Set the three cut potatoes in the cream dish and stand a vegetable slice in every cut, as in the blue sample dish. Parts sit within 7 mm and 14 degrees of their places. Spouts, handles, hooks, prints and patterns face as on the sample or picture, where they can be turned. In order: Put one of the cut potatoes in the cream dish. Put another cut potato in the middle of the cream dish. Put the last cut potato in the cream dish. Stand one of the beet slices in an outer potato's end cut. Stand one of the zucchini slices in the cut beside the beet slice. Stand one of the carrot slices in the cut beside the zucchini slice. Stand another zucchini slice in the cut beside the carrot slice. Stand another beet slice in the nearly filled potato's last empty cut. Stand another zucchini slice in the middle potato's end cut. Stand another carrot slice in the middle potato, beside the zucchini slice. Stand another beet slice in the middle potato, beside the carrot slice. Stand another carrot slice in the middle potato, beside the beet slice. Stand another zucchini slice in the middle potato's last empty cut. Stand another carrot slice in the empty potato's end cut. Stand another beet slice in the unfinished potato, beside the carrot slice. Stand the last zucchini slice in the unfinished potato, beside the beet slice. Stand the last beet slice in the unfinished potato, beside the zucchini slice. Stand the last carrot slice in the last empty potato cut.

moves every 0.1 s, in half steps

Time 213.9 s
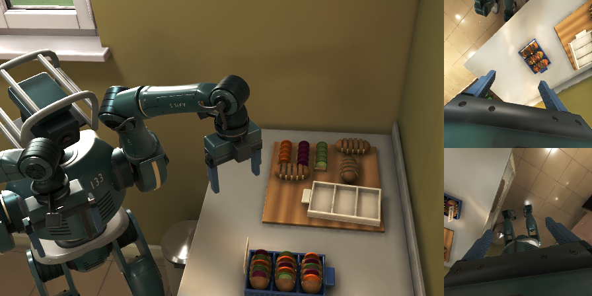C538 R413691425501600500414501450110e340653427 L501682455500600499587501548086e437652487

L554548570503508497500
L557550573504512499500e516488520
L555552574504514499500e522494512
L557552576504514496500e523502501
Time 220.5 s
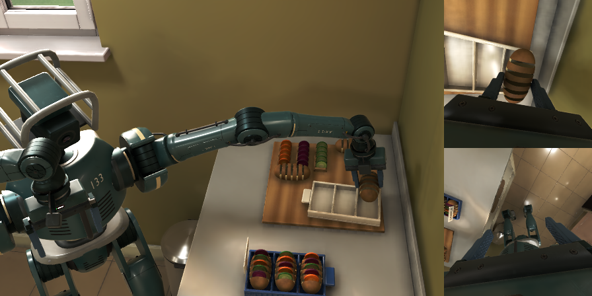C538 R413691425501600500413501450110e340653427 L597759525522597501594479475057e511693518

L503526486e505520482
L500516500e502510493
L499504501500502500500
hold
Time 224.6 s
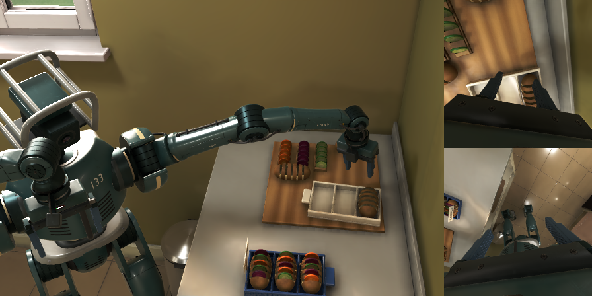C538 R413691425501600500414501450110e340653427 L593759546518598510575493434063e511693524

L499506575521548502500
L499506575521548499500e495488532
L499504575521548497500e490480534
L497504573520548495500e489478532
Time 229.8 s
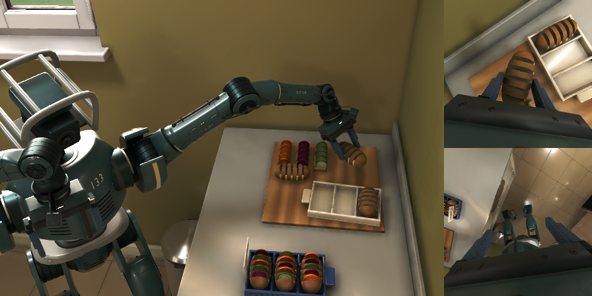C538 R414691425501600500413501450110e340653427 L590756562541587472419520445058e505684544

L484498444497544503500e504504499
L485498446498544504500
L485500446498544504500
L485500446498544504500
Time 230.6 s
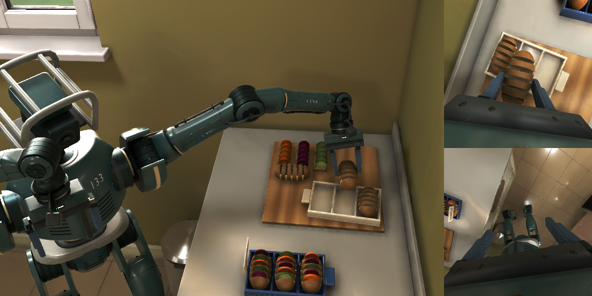C538 R413691425501600500414501450110e340653427 L583756537509588453402515509058e508689541

L484520441500532503500
L485536446499520501500
L490536469499510501500
L496530490
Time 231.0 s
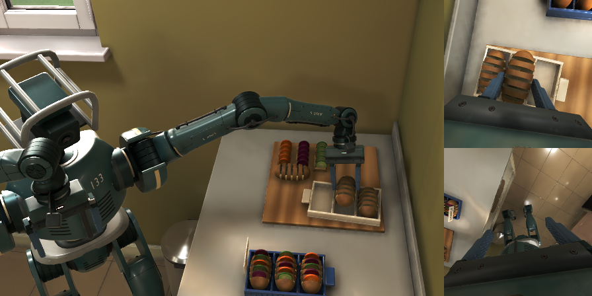C538 R413691425501600500414501450110e340653427 L580763528502588452403514522058e510692537

L500516500
L501504501
L500498500
hold
L500500500
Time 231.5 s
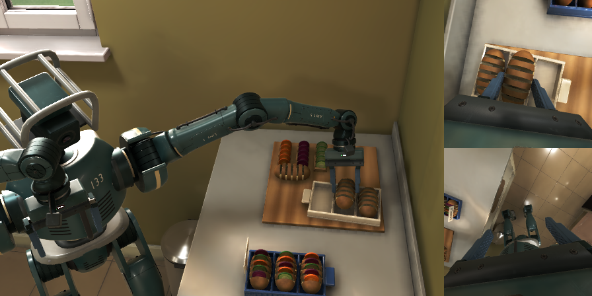C538 R413691425501600500414501450110e340653427 L580765528502588452403514522058e510693537

L500506503
L501512504500498500500
L501518501
L500520500500496500500
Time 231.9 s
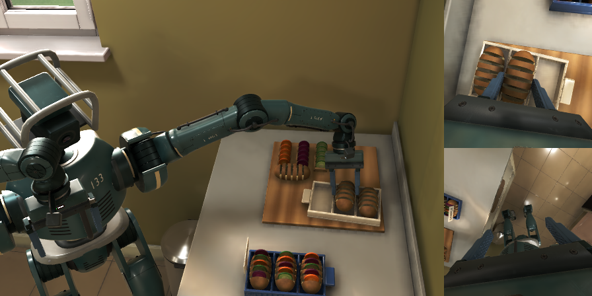C538 R414691425501600500414501450110e340653427 L581768529502588452403514520058e511694537

L500518500
L500514500
hold
hold
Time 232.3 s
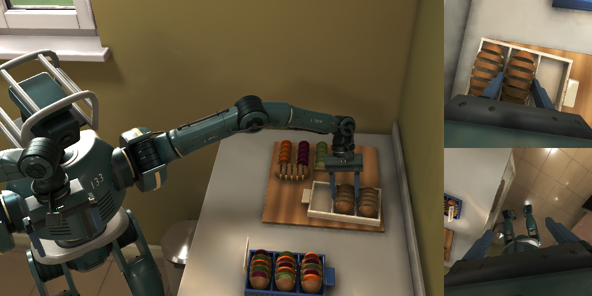C538 R413691425501600500414501450110e340653427 L581770529503588452403514519058e511695537

L500500500499500499510
L500500500499500499505
L499502501
hold
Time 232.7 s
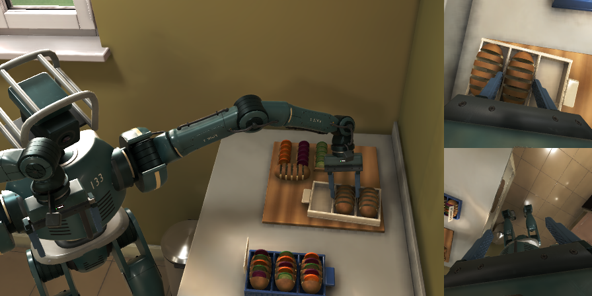C538 R413691425501600500414501450110e340653427 L581770529503587452403514519063e511695538

hold
L500496503
L500486508
L498470515
L495456524500498500500
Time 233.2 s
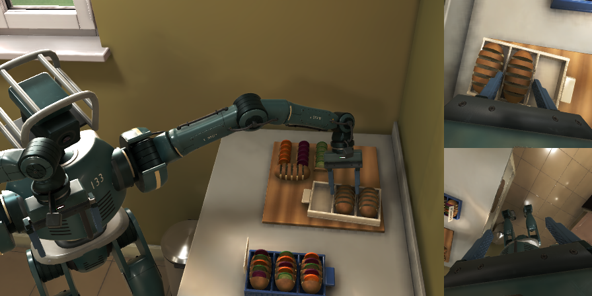C538 R414691425501600500414501450110e340653427 L580767531503587452403514519063e510693538

L486456532506486500500
L473464539511468503500
L465474541514454503500
L463486540517448503500
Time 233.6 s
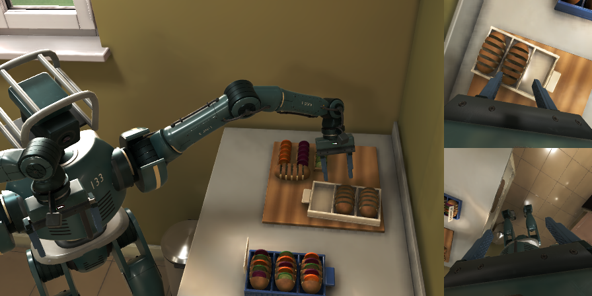C538 R413691425501600500414501450110e340653427 L575759539512591459401512499063e505680535

L462496535515446505500
L461500534515446508500
L461502534514448509500
L461502531512448510500
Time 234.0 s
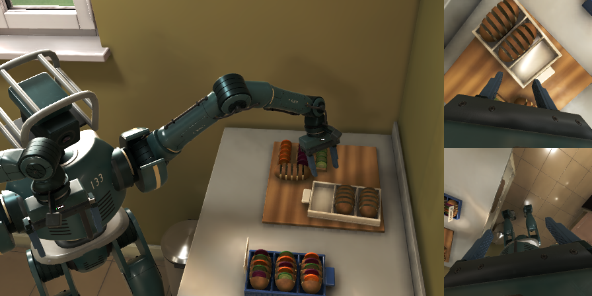C538 R413691425501600500414501450110e340653427 L567759547520595477409509460063e499671525

L461502531511448512500
L462502533509448513500
L462502533508448514500
L461502531508448514500
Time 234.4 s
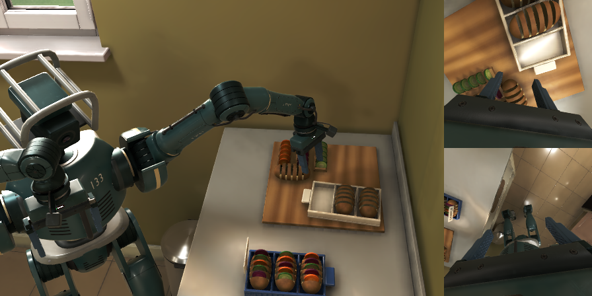C538 R413691425501600500414501450110e340653427 L558759554517598492432505427063e498671516

L461502531507448516500
L462502533504448516500
L464506531502448514500
L462510530501452516500
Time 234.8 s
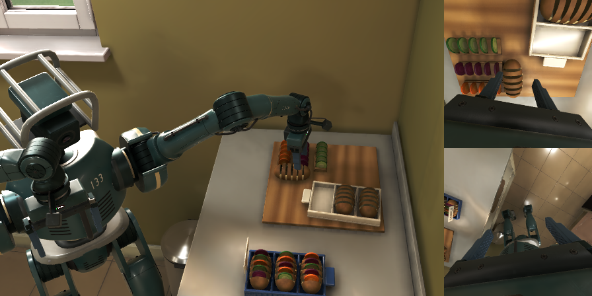C538 R413691425501600500414501450110e340653427 L550760561507600500466502406063e500675510

L469514526500464511500
L480520519500478506500
L485518511500488503500
hold
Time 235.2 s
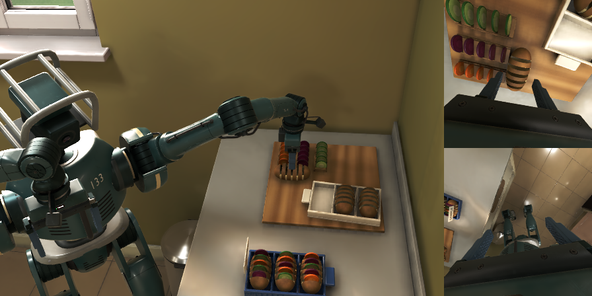C538 R413691425501600500414501450110e340653427 L544764565500600500485500401063e502678511

hold
hold
hold
L501514499500500500503
L501530499
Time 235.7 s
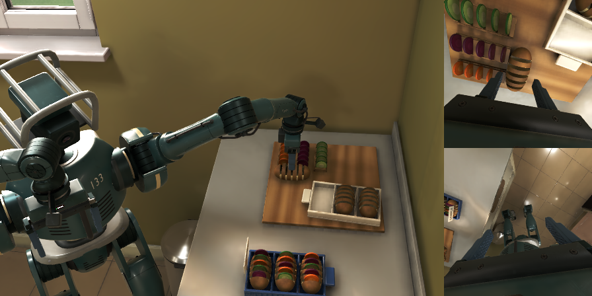C538 R413691425501600500414501450110e340653427 L544764565501600500485500401063e503678511

L500540500
L500540500
L500534497
L499526499
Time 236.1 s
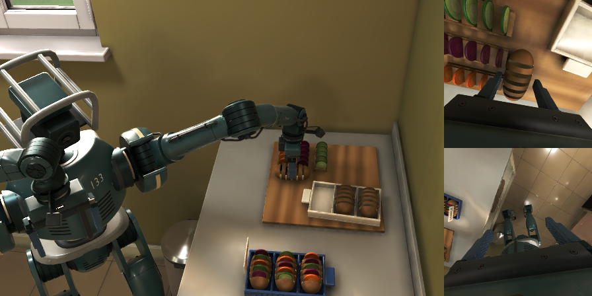C538 R413691425501600500414501450110e340653427 L545773565500600500485500401066e505682513

L500514500
hold
hold
hold
L500500500500500500483
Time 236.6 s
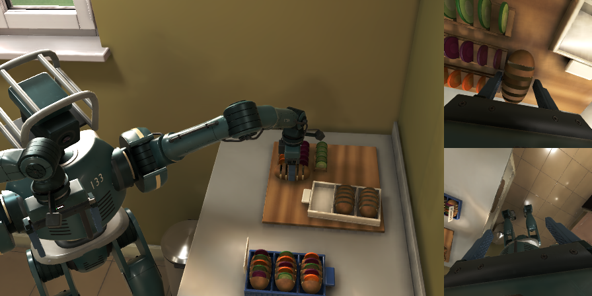C538 R413691425501600500414501450110e340653427 L545775565500600500485500401066e505682513

hold
hold
hold
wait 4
L500494500
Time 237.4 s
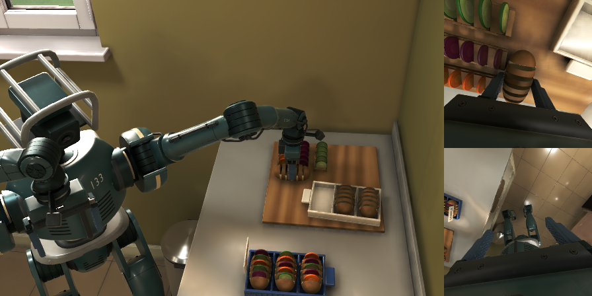C538 R413691425501600500414501450110e340653427 L545775565500600500485500401058e505682513

L500486500
L500470500
L500454500
L504442493500494500500
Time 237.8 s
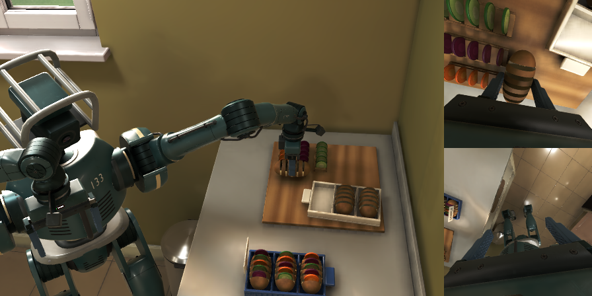C538 R413691425501600500414501450110e340653427 L545769565500600500485500401058e504680512

L512436481500482500500
L517448474501470501500
L518470472500462500500
L519486471500456500500
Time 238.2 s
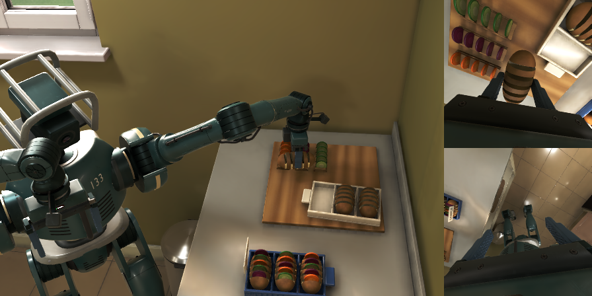C538 R413691425501600500414501450110e340653427 L548758560500600500506500400058e502679506

L518492470500454500500
L520494468500454497500
L520496468500454497500
L520498468500454500500
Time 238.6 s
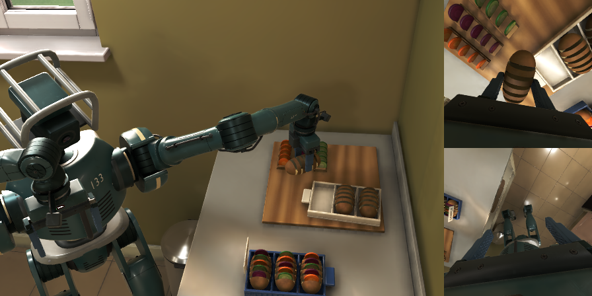C538 R413691425501600500414501450110e340653427 L552757553500600500541500409058e502683500

L520500468500454500500
L520498468500456500500
L518498470499454499500
L518498470499454499500
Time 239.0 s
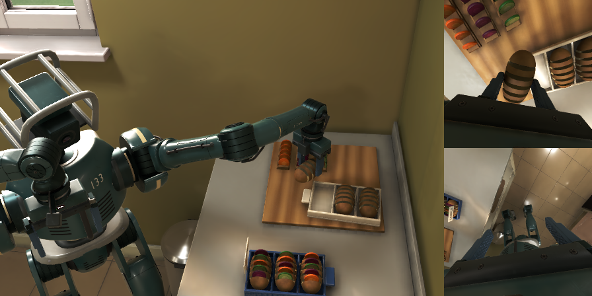C538 R413691425501600500414501450110e340653427 L556757547500600500566500425058e502687496

L519498471501454499500
L520498468501454499500
L520500468500454500500
L521510467500458500500
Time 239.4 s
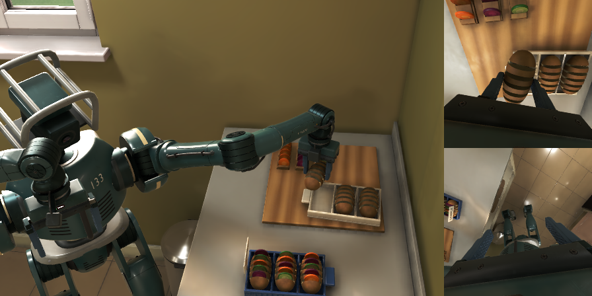C538 R413691425501600500414501450110e340653427 L560757540500600500588500453058e502692492

L522524465499464499500
L517534471499476499500
L509536486
L503526497
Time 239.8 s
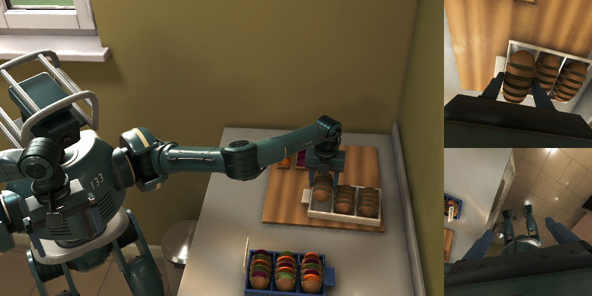C538 R414691425501600500414501450110e340653427 L564764533500600500597500475058e503697490

L500512500
hold
hold
hold
L499506501
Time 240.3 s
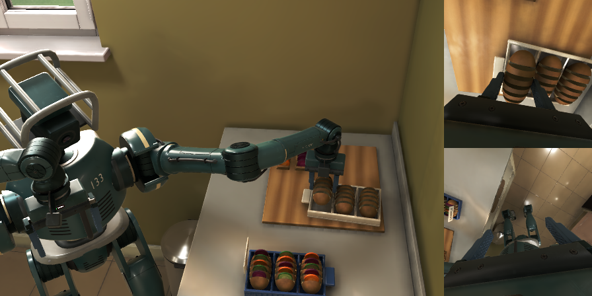C538 R413691425501600500414501450110e340653427 L564766533500600500597500474058e504698490

L499516501
L499524501
L499526501e503504503
L500522500
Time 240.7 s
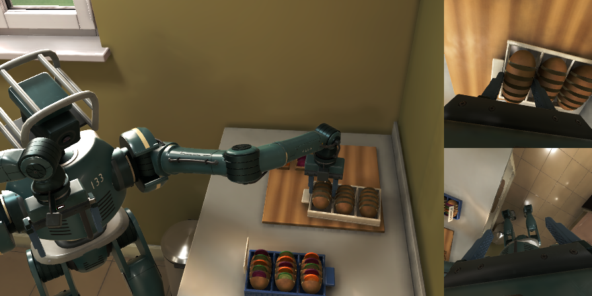C538 R414691425501600500414501450110e340653427 L564771533500600500597500474058e504699490

L500516500
L499510499
hold
hold
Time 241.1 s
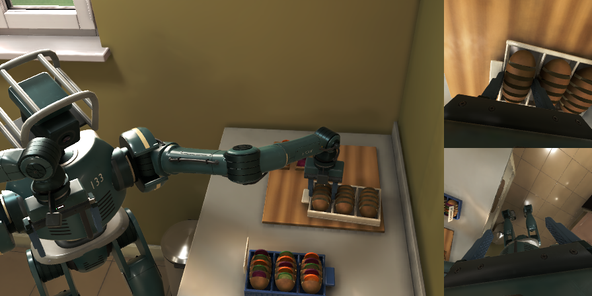C538 R413691425501600500414501450110e340653427 L564773533500600500597500474058e505700490

L500502500500500500510
L500502500500500500505
L500500500
hold
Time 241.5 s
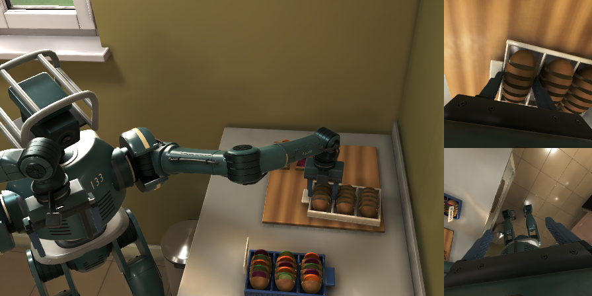C538 R413691425501600500414501450110e340653427 L564773533500600500597500474063e505700490

hold
hold
L500494500
L500484500
L500470500
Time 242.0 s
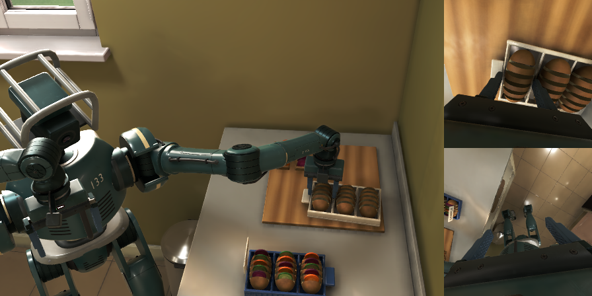C538 R413691425501600500414501450110e340653427 L564771533500600500597500474063e504699490

L499456499
L497450506500512500500
L495454521501532501500
L492468532501546501500
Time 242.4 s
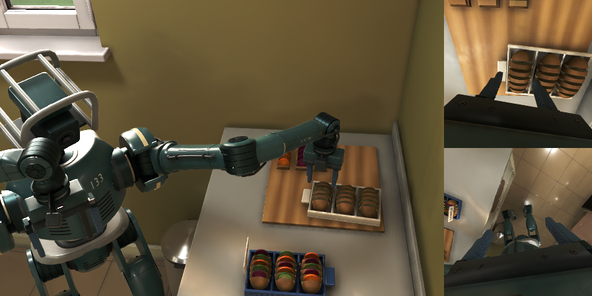C538 R413691425501600500414501450110e340653427 L563760536500600500591500459063e503694491

L490482536500552500500
L492492538499554501500
L492498538500554503500
L490502539501554501500
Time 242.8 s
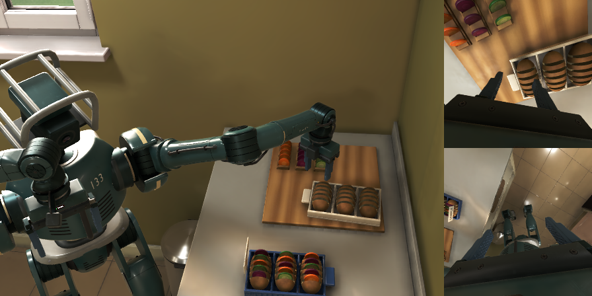C538 R413691425501600500414501450110e340653427 L561759544500600500567500426063e504690497

L490502539500554500500
L491502541500554500500
L490502539500554500500
L490504539501554501500
